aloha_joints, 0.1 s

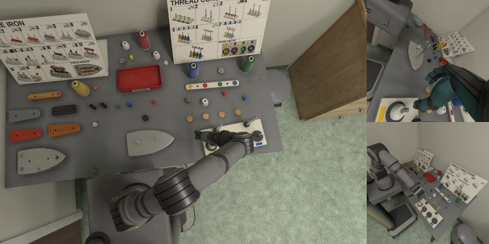R joints 74 32 6 103 28 70 -141, 255 -288 136, 0 0 -100, 55 84 0, 52, tips 12 7 105, 18 71 106, 3 71 105. Torso joints 595. Base. Camera 152 -180 1095, 19 -3 -98, -15 -99 0
[1.285, 0.561, 0.100, 1.800, 0.493, 1.222, -2.457, 0.64, 0.012, 0.007, 0.105, 0.018, 0.071, 0.106, 0.003, 0.071, 0.105, 0.595, 0.000, 0.000, 0.000]

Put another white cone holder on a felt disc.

[1.224, 0.438, 0.149, 1.891, 0.476, 1.262, -2.441, 0.64, 0.013, 0.007, 0.105, 0.018, 0.072, 0.106, 0.003, 0.072, 0.105, 0.595, 0.000, 0.000, 0.000]
